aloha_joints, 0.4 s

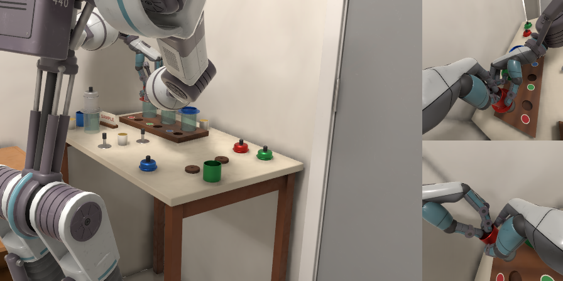R joints 66 -17 -74 34 -32 -20 163, 856 433 116, 32 87 -37, 94 -35 -1, 30, tips 21 22 153, 23 89 155, 9 56 79. L joints 70 33 -25 41 73 -82 -73, 855 444 156, 0 0 -100, -48 88 0, 2, tips 22 -48 152, 34 -71 154, 9 -69 153. Torso joints 541. Base. Camera -803 -813 581, 82 48 -30, 51 -86 4
[1.216, 0.570, -0.435, 0.718, 1.282, -1.437, -1.266, 0.01, 0.022, -0.048, 0.152, 0.034, -0.071, 0.154, 0.009, -0.069, 0.153, 1.156, -0.295, -1.291, 0.596, -0.553, -0.353, 2.839, 0.25, 0.021, 0.022, 0.153, 0.023, 0.089, 0.155, 0.009, 0.056, 0.079, 0.541, 0.000, 0.000, 0.000]

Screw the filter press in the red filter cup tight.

[1.225, 0.562, -0.438, 0.704, 1.278, -1.435, -1.267, 0.00, 0.022, -0.052, 0.151, 0.034, -0.069, 0.154, 0.009, -0.068, 0.153, 1.156, -0.298, -1.291, 0.589, -0.558, -0.349, 2.841, 0.13, 0.020, 0.035, 0.151, 0.024, 0.075, 0.152, 0.009, 0.056, 0.079, 0.541, 0.000, 0.000, 0.000]
